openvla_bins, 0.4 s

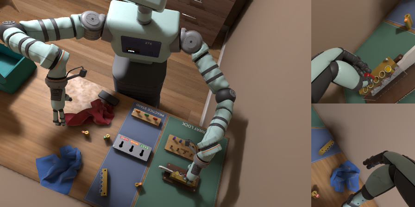R -331 28 702, -12 45 89, -9 88 -46, 81, tips 13 -10 103, 18 89 104, 3 90 105. L 138 316 836, -12 44 89, 35 -82 46, 4, tips 13 -31 104, 20 -47 105, 5 -47 105. Base. Camera 975, 12 -45 -89

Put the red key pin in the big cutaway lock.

128 128 128 128 128 128 255 128 128 128 128 128 128 128 128 128 128 129 128 128 128 128 0 128 128 128 128 128 128 128 128 128 128 128 128
